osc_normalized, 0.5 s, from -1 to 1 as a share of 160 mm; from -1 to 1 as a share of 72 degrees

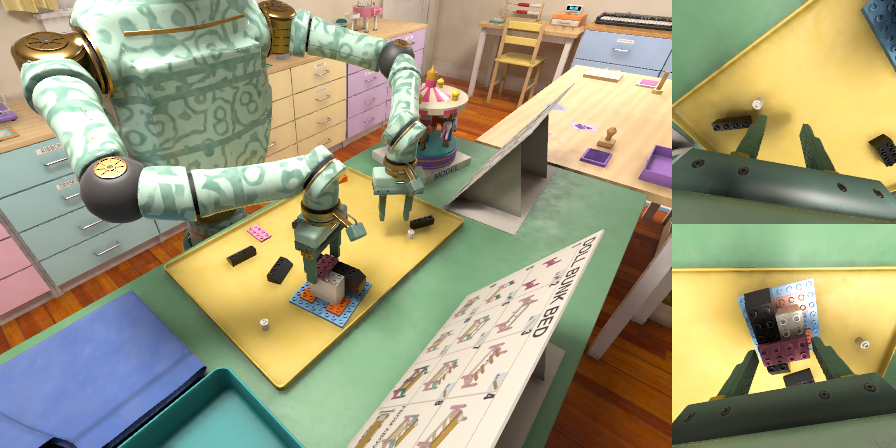R 502 -31 86, -1 1 -100, 22 -98 -1, 74. L 497 212 72, -1 -1 -100, -71 -71 1, 47. Base. Camera 883 -386 598, -55 56 -62, 72 69 -1

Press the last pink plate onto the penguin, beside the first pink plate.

[0.002, -0.002, 0.160, 0.000, 0.000, 0.000, -0.35, 0.000, 0.000, 0.000, 0.000, 0.000, 0.000, 0.15, 0.000, 0.000, 0.000]
